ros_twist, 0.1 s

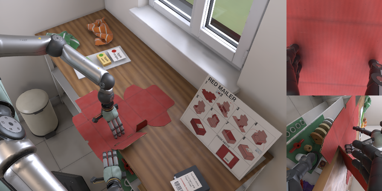R 381 -227 27, 36 81 -46, 18 42 89, 78, tips 0 -50 145, 23 45 147, 0 46 147, -23 45 147. L 492 -37 14, 0 -2 -100, -5 100 -2, 126, tips 0 82 142, 23 -78 144, 0 -78 145, -23 -78 144. Base. Camera 177 -777 1176, 37 53 -76, 82 -58 0

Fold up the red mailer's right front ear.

right_twist: {linear: {x: 0.009, y: 0.103, z: 0.104}, angular: {x: -0.02, y: -0.05, z: 0.30}}
right_gripper: {position: 0.071}
right_thumb: {thumb_x: 0.000, thumb_y: -0.116, thumb_z: 0.008}
right_index: {index_x: 0.000, index_y: 0.059, index_z: 0.000}
right_middle: {middle_x: 0.000, middle_y: 0.049, middle_z: 0.000}
right_ring: {ring_x: 0.000, ring_y: 0.059, ring_z: 0.000}
left_twist: {linear: {x: 0.000, y: 0.000, z: 0.000}, angular: {x: 0.00, y: 0.00, z: 0.00}}
left_gripper: {position: 0.126}
left_thumb: {thumb_x: 0.000, thumb_y: 0.000, thumb_z: 0.000}
left_index: {index_x: 0.000, index_y: 0.000, index_z: 0.000}
left_middle: {middle_x: 0.000, middle_y: 0.000, middle_z: 0.000}
left_ring: {ring_x: 0.000, ring_y: 0.000, ring_z: 0.000}
cmd_vel: {linear: {x: 0.000, y: 0.000}, angular: {z: 0.00}}
